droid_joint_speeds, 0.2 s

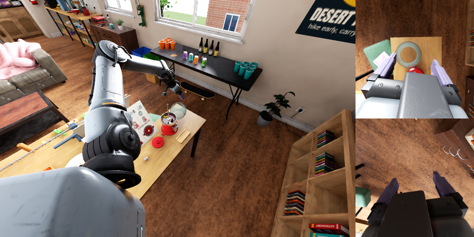R joints 31 -1 -2 69 2 -100 0, 602 -233 128, 0 0 -100, 0 -100 0, 94. L joints 31 109 -71 81 -27 16 111, 309 806 264, 40 19 -90, 48 -88 3, 94. Torso joints 539. Base. Head 80 50. Camera 174 76 868, 11 63 -77, 98 -18 0

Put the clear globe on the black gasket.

[0.00, 0.00, 0.00, 0.00, 0.00, 0.00, 0.00, 0.00, -0.11, -0.54, -0.11, -0.57, 0.18, -0.01, -0.13, 0.00, 0.000, 0.000, 0.000, 0.00, 0.00, 0.00]
